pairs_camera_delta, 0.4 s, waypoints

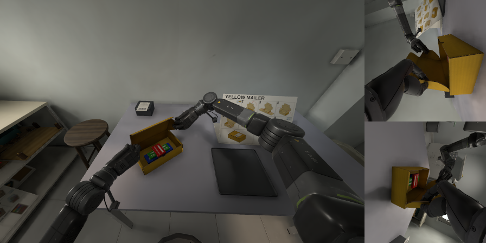R -33 19 665, -73 19 66, -40 67 -63, 0, tips 14 40 123, 22 51 124, 5 54 125, -10 41 57, -22 41 52. L -223 125 547, -22 -33 92, -90 42 -7, 0, tips 10 -43 122, 17 -53 125, 6 -56 125, -10 -43 56, -22 -41 51. Base. Head -15 36. Camera 592, 2 -76 -65

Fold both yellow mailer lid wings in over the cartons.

R: position x=-4 y=-6 z=+0 rotation rx=-4.6 ry=+2.3 rz=+0.8 thumb thumb_x=+6 thumb_y=+31 thumb_z=-16 index index_x=-2 index_y=-13 index_z=-6 middle middle_x=-1 middle_y=-17 middle_z=-10 ring ring_x=+0 ring_y=+0 ring_z=+0 little little_x=+0 little_y=+1 little_z=-1 | L: position x=+0 y=-13 z=-3 rotation rx=-2.6 ry=-5.3 rz=-12.1 thumb thumb_x=+9 thumb_y=-29 thumb_z=-16 index index_x=+3 index_y=+15 index_z=-7 middle middle_x=-1 middle_y=+17 middle_z=-10 ring ring_x=+0 ring_y=+1 ring_z=+0 little little_x=+0 little_y=+0 little_z=+0 | base forward=+0 left=+0 turn_left=+0.0
